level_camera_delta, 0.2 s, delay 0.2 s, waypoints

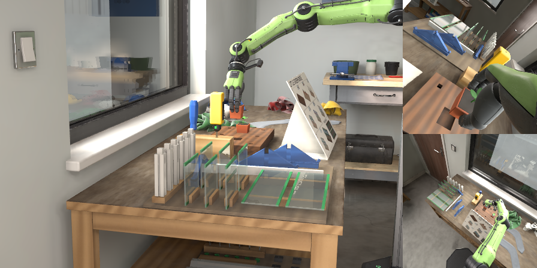R 130 299 2029, -1 100 0, -27 0 -96, 41, tips 15 17 125, 24 73 125, 6 73 125, -10 43 56. Base. Camera 451, 0 19 98, 100 0 0

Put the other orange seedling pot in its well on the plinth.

R499543499500501499485t501509499i500496499m499496499r500499500 B500500500
